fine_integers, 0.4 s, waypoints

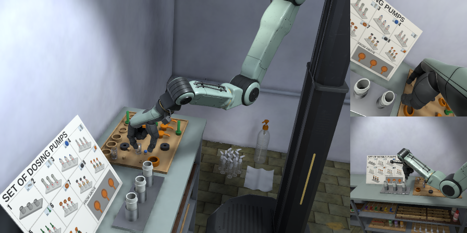R 532 416 146, 0 1 -100, 99 -16 0, 19, tips 19 30 148, 20 83 150, 8 52 89, -14 48 79. Camera 267 1446 883, 13 -86 -50, -98 -17 4
53215,41572,14628,-23933,-20306,-73,1879,1893,2972,14835,2013,8293,15012,787,5228,8932,-1369,4817,7928

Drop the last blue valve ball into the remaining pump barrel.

54493,34273,12613,-28079,-14072,-64,1904,1908,2967,14838,1935,8267,14998,781,5246,8962,-1369,4823,7926
